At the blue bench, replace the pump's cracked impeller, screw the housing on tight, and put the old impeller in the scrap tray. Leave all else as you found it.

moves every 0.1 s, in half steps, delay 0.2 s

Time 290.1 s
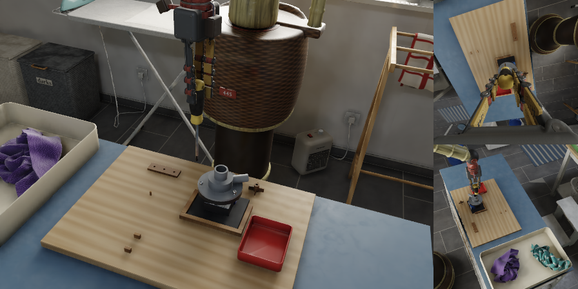C536 R495606446501600496535504594031e520480534

R537506510501394506500
R537508512501394506500
R541508512501394506500
R541508508503396506500
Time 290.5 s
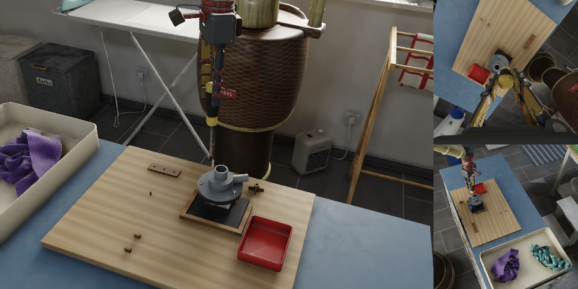C536 R505608448498600497448502585031e524479534

R533508507504410504500
R525506509502432502500
R511500509500462500500
R501496506
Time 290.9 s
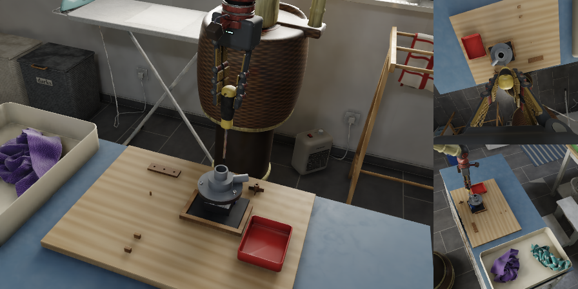C536 R512611449497600497409498541031e527479534

R500496502500498500500
R500496502
hold
R500498504
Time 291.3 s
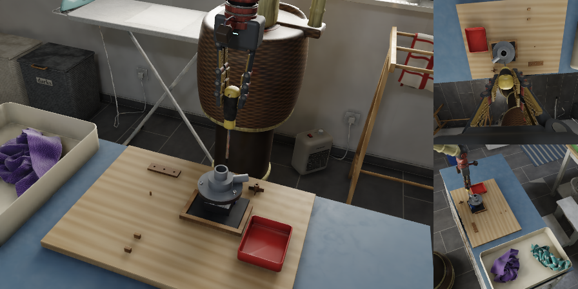C536 R512611449497600498408498538031e527479534

R500512504
R500528504
R500532504
R500524502500508500500
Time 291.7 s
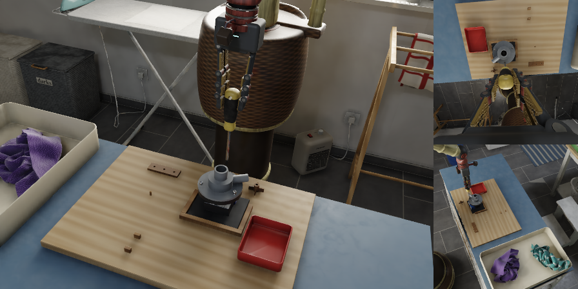C536 R512614449497600498408498539031e527481533

R502510500500550500500
R502504500500594500500
R502504500500616500500
R500504498500620500500
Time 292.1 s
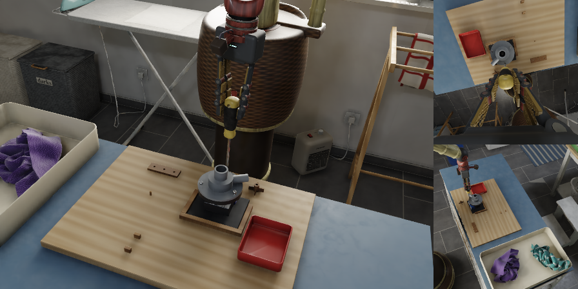C536 R512617448496600499427498568031e527482530

R498504498500620500500
R496504498500620500500
R496504502498622500500
R496504502498622502500
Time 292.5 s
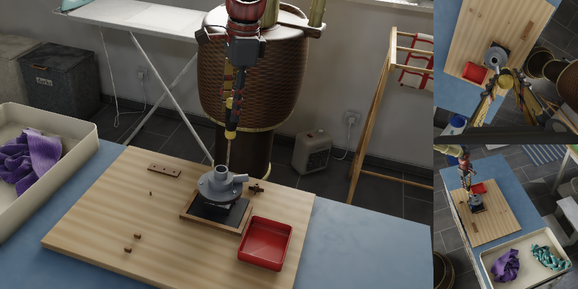C536 R512617447497600503507497600031e527484527

R496504504498620502500
R494504501500620502500
R494504501500622502500
R494504503500622502500
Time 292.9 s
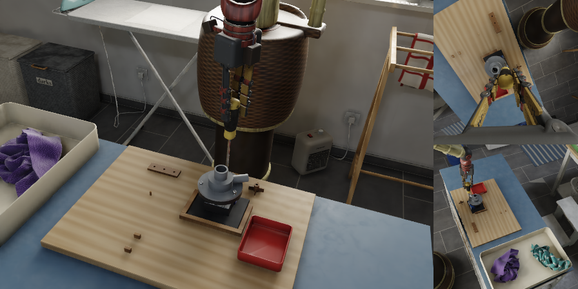C536 R512617446500600504583497556031e525484526

R493502507498620502500
R491502509498620500500
R491502507500622500500
R495502510500622502500
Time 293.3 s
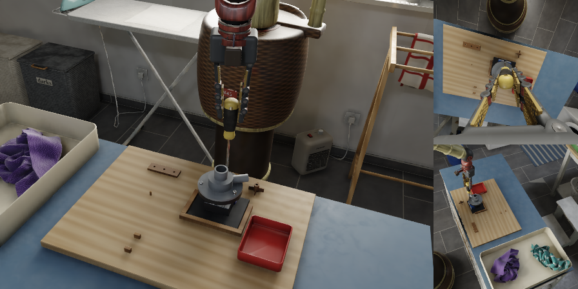C536 R511617446504600502596497471031e524484527

R497502510500620502500
R499502510500620502500
R497502512500622500500
R497502510500620500500
